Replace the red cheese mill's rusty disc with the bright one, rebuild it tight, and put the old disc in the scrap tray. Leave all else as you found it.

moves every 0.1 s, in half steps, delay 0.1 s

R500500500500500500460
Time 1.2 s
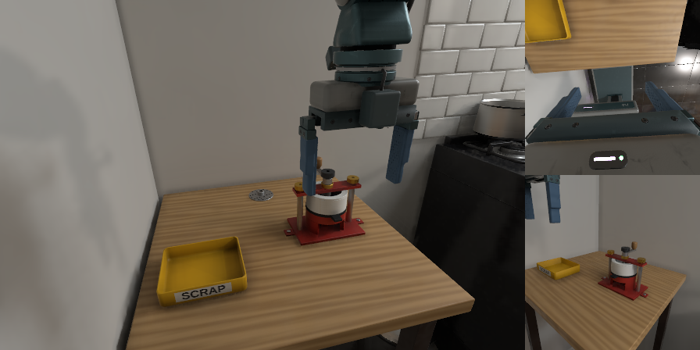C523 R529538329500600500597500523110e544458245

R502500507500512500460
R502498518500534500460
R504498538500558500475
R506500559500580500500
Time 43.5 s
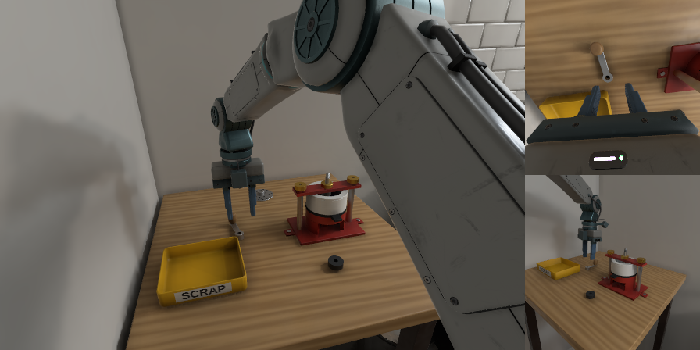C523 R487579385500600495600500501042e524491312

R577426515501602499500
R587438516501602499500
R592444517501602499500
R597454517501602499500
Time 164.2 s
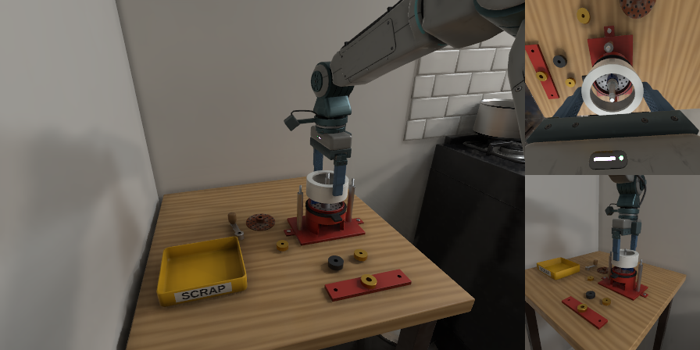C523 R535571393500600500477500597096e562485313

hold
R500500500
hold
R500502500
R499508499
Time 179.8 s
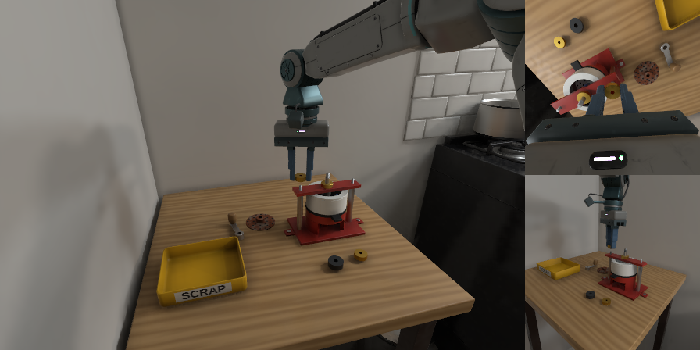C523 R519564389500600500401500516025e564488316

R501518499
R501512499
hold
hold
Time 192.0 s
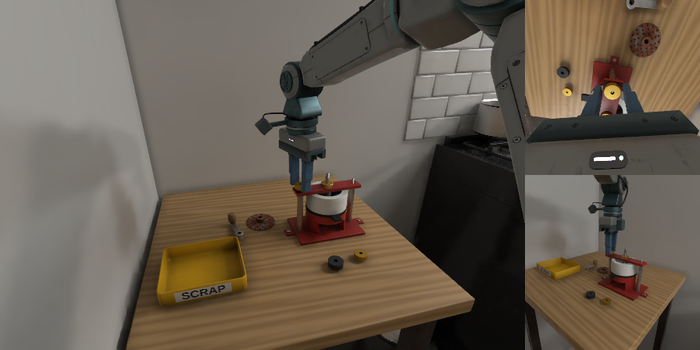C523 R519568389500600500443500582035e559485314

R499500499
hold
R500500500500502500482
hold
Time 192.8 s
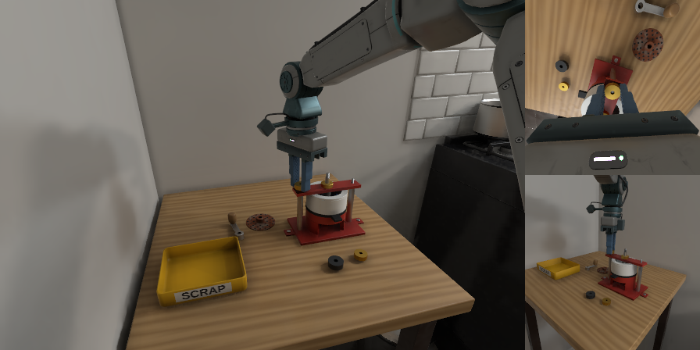C523 R519569389500600500443500582025e559485314

R500500500500590500500
R500500500501614499500
R500500500501620499500
R500498500501622499500
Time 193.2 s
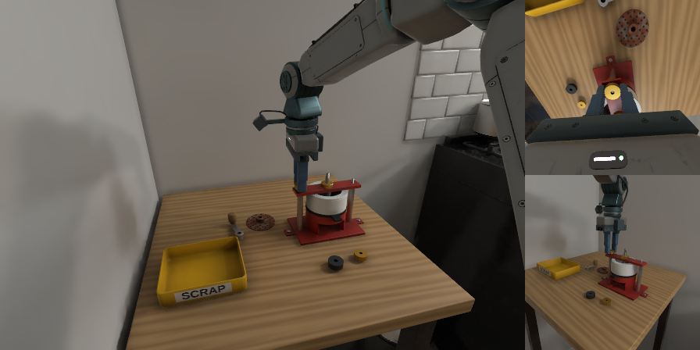C523 R519569389500600500511500599025e553483313

R500498500501622499500e474490490
R501498499501622499500
R501498499501622499500
R501498499501622499500
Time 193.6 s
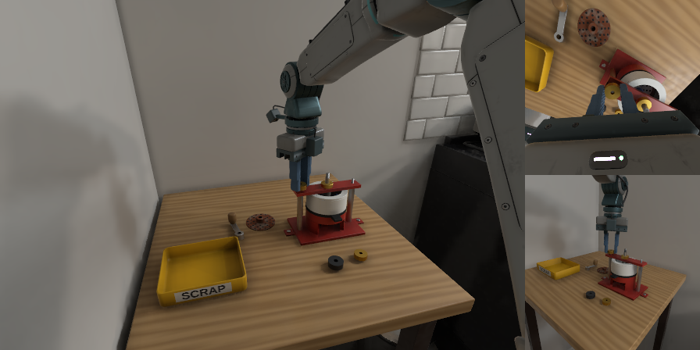C523 R519569390500600500583501556025e547481311

R501498499501620499500
R501498499501620499500
R501498499501622499500
R501498499500622497500
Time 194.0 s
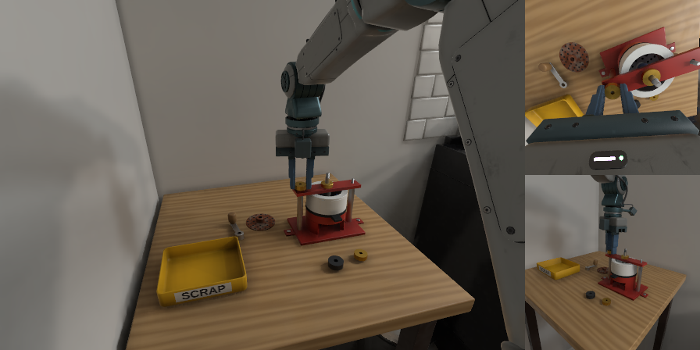C523 R519569390499600500597501474025e541479310

R501498499500622497500
R501498499500622497500
R500498500501620499500e477498496
R500498500500620500500
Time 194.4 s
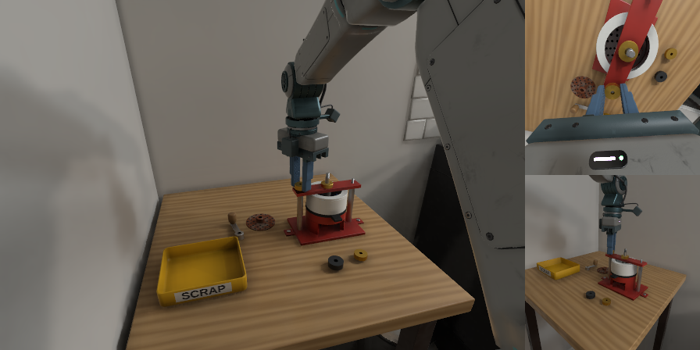C523 R519569390500600500544500410025e535479309

R500498500500622500500
R499498499501622499500
R499498499500622497500
R499498499500620500500
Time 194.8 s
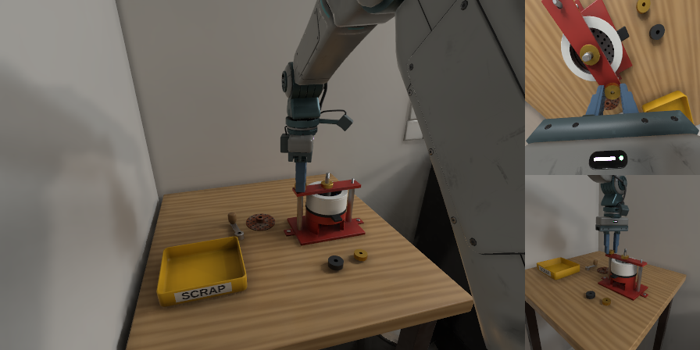C523 R519569389500600500460500408025e530479308

R499498499500612500500
R500498500500572500500
R499498501500530500510
hold
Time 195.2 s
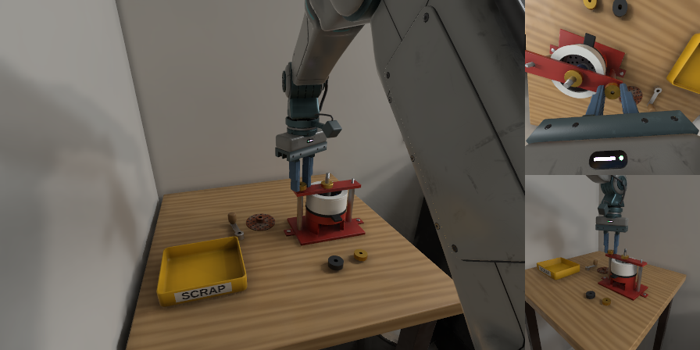C523 R519569389500600500419500441034e526479307

R500498500
hold
R501500499500492500500
R500500500500452500500
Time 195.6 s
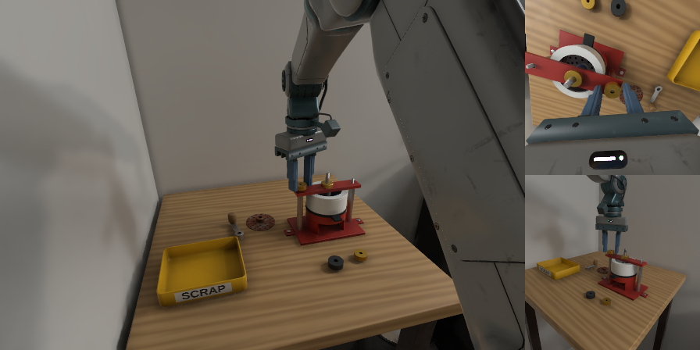C523 R519568389500600500422500438035e526479307

R500500500500410500500
R501500501500386500500
R503500500500380500500e534498504
R500500500500378500500
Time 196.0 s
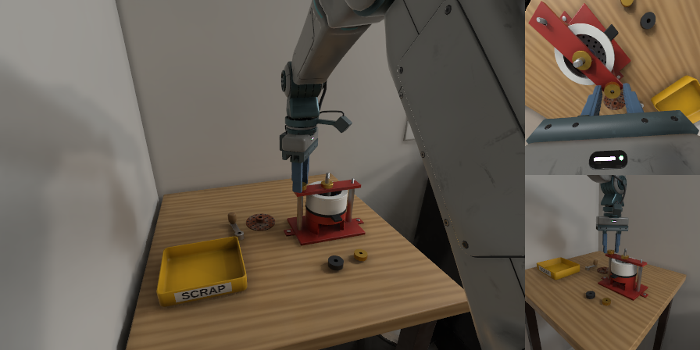C523 R519569389500600500479500402035e531479308

R500500500500378500500
R500500500499378501500
R500500500499378501500
R500500500500380500500
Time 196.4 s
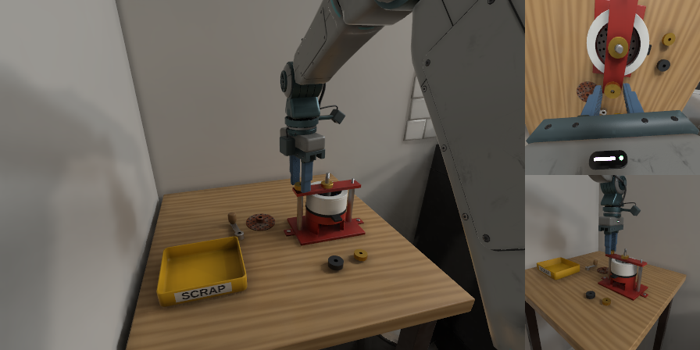C523 R519569389500600500561500421035e537479309

R499500499500380500500
R500500500500378500500
R501500501497378500500e535506509
R500500500499378499500
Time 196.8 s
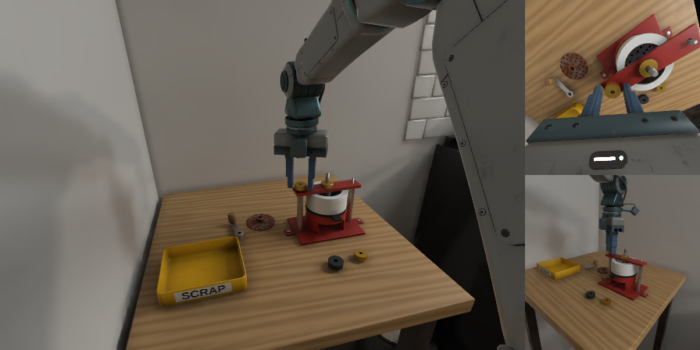C523 R519568389500600500600500494035e542480310

R500500500500380500500
R499500499499380501500
R499500499499378501500
R500502500500378500500
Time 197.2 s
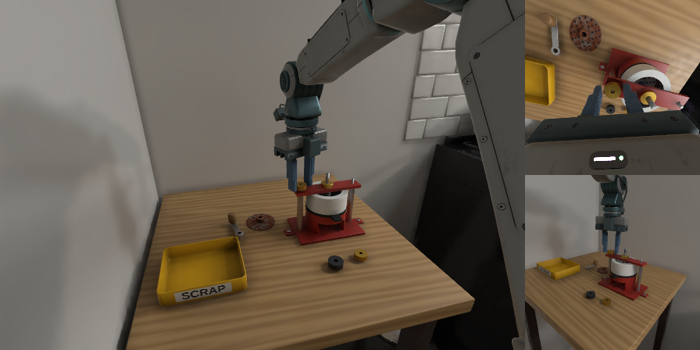C523 R519569389500600500570500572035e548481311

R500500500500378500500
R500500500500380500500e535514509
R500500500499380501500
R501502499499380501500
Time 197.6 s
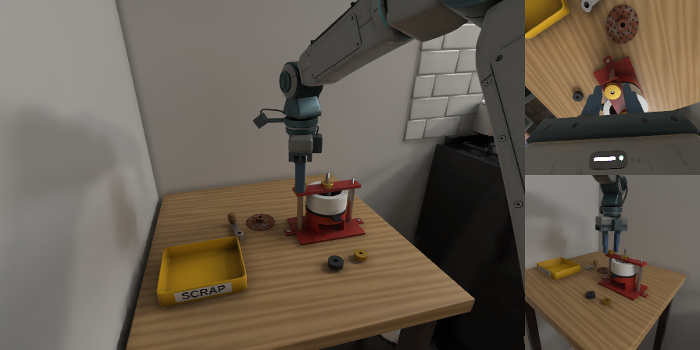C523 R519569389500600500491500600035e555484313

R499500499500388500500
R499500499500426500500
hold
R500500500
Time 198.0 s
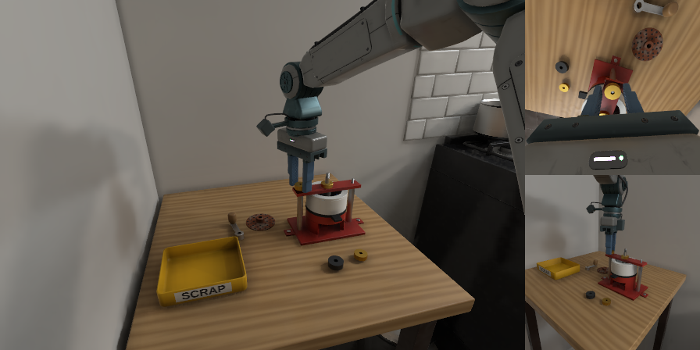C523 R519568389500600500441500581035e559485314

hold
R500500500500500500482
R500500500
hold
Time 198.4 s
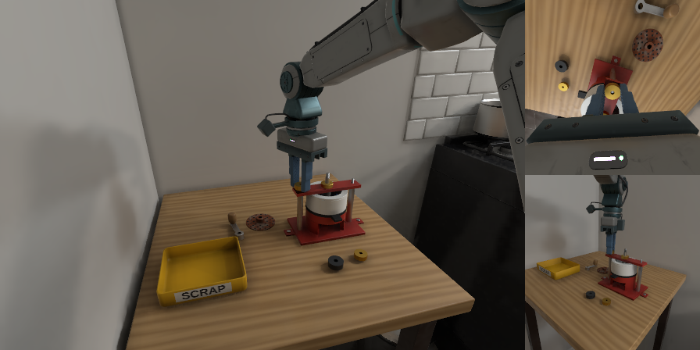C523 R519569389500600500441500581025e559485314

hold
R500500500500506500500
R500500500500540500500
R500500500500578500500
R500500500501604499500
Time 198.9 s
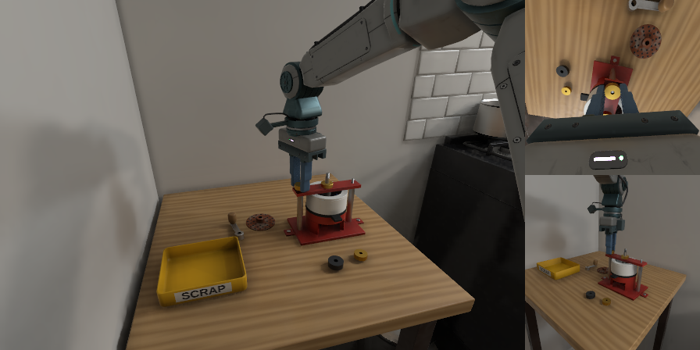C523 R519569389500600500474500596025e557484314

R500500500501616499500
R500500500501620499500e474490493
R501500499501622499500
R501498499500622500500
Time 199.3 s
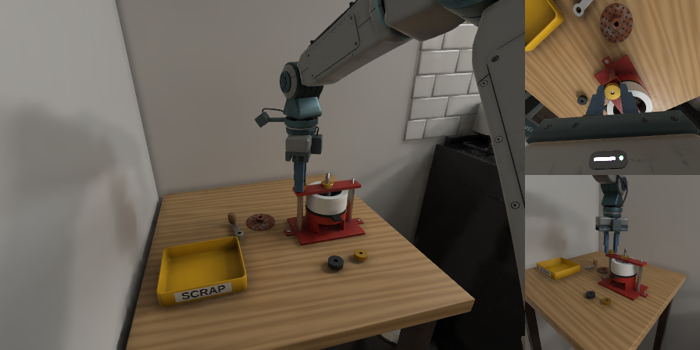C523 R519569390500600500546500589025e551482312

R501498499501622499500
R501498499501620499500
R501498499501620499500
R501498499501622499500
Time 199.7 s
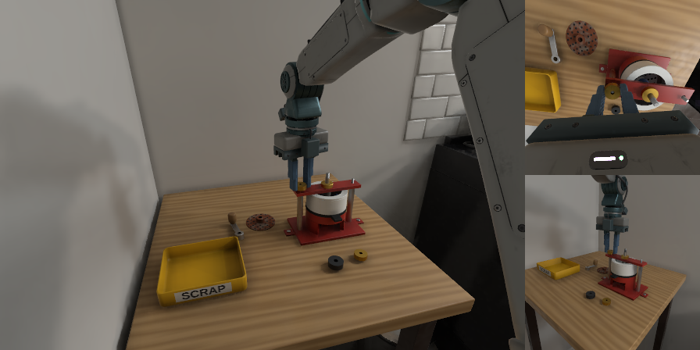C523 R519569390500600500597500524025e545480310

R501498499500622500500
R501498499499622499500
R500498497499620499500
R500498497501620499500
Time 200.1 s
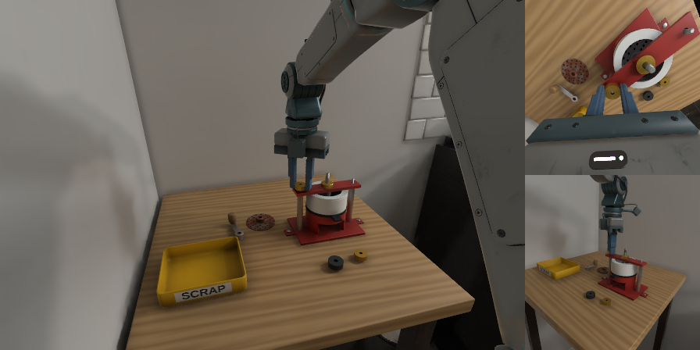C523 R519569390499600500581500442025e538479309

R499498499501622499500e477498496
R499498499500622500500
R499498499500622500500
R499498499500622500500
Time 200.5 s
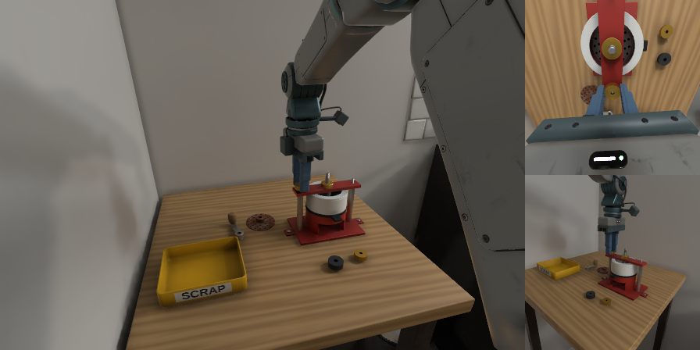C523 R519569389500600500509500400025e533479308

R499498499500620500500
R497498500500612500500
R499498501500598500500
R499498501500564500500
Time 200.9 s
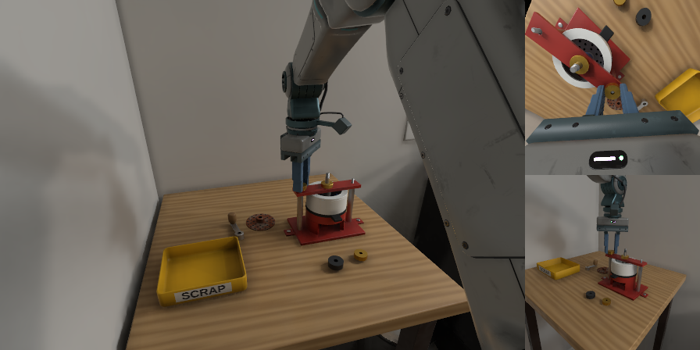C523 R519569389500600500437500422025e528479307

hold
hold
hold
R499498501500502500515
hold
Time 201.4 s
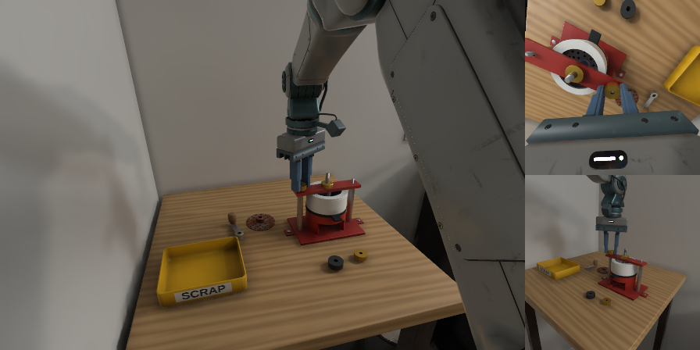C523 R519569389500600500429500430026e527479307

R500500500
R501502499500502500500
R501492499
R500476500
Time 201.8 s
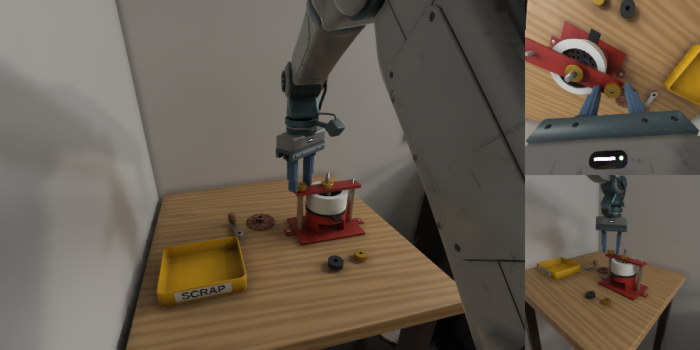C523 R519568389500600500428500431041e527479307

R507466495500488500500
R516464485500468500500
R534472471500442500500
R550482456500420500500
